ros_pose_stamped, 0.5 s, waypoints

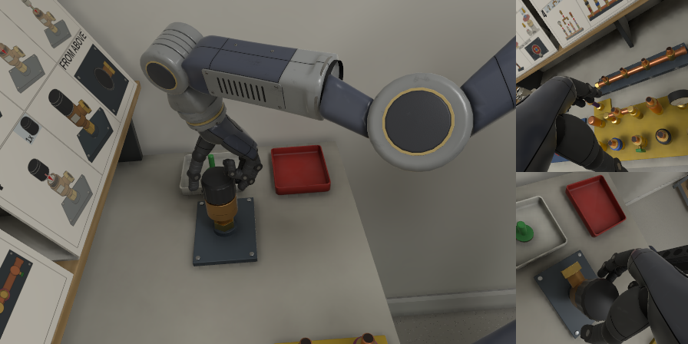R 484 -524 124, 34 4 -94, -93 -11 -35, 69, tips 15 5 125, 23 89 125, 6 89 125, -10 41 66, -21 39 59. L 425 -52 263, 0 0 -100, -100 0 0, 96, tips 15 12 123, 21 -106 124, 4 -106 125, -13 -107 122, -28 -104 102. Base. Camera 582 4 591, -23 -73 -65, -94 35 -6
right_pose: {position: {x: 0.4839, y: -0.5236, z: 0.1238}, orientation: {x: -0.736, y: 0.654, z: -0.116, w: 0.131}}
right_gripper: {position: 0.0688}
right_thumb: {thumb_x: 0.0146, thumb_y: 0.0049, thumb_z: 0.1245}
right_index: {index_x: 0.0235, index_y: 0.0886, index_z: 0.1254}
right_middle: {middle_x: 0.0060, middle_y: 0.0888, middle_z: 0.1255}
right_ring: {ring_x: -0.0099, ring_y: 0.0406, ring_z: 0.0661}
right_little: {little_x: -0.0210, little_y: 0.0392, little_z: 0.0593}
left_pose: {position: {x: 0.4251, y: -0.0519, z: 0.2631}, orientation: {x: -0.707, y: 0.707, z: 0.001, w: 0.000}}
left_gripper: {position: 0.0960}
left_thumb: {thumb_x: 0.0150, thumb_y: 0.0120, thumb_z: 0.1231}
left_index: {index_x: 0.0211, index_y: -0.1057, index_z: 0.1242}
left_middle: {middle_x: 0.0040, middle_y: -0.1062, middle_z: 0.1253}
left_ring: {ring_x: -0.0125, ring_y: -0.1069, ring_z: 0.1215}
left_little: {little_x: -0.0282, little_y: -0.1044, little_z: 0.1022}
base: {forward: 0.0000, left: 0.0000, turn_left: 0.000}

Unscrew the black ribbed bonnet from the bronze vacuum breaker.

right_pose: {position: {x: 0.4837, y: -0.5238, z: 0.1238}, orientation: {x: -0.639, y: 0.749, z: -0.132, w: 0.113}}
right_gripper: {position: 0.0690}
right_thumb: {thumb_x: 0.0147, thumb_y: 0.0050, thumb_z: 0.1246}
right_index: {index_x: 0.0232, index_y: 0.0890, index_z: 0.1255}
right_middle: {middle_x: 0.0060, middle_y: 0.0894, middle_z: 0.1255}
right_ring: {ring_x: -0.0099, ring_y: 0.0406, ring_z: 0.0663}
right_little: {little_x: -0.0208, little_y: 0.0392, little_z: 0.0593}
left_pose: {position: {x: 0.4251, y: -0.0518, z: 0.2631}, orientation: {x: -0.707, y: 0.708, z: 0.000, w: 0.003}}
base: {forward: -0.0001, left: 0.0000, turn_left: 0.000}
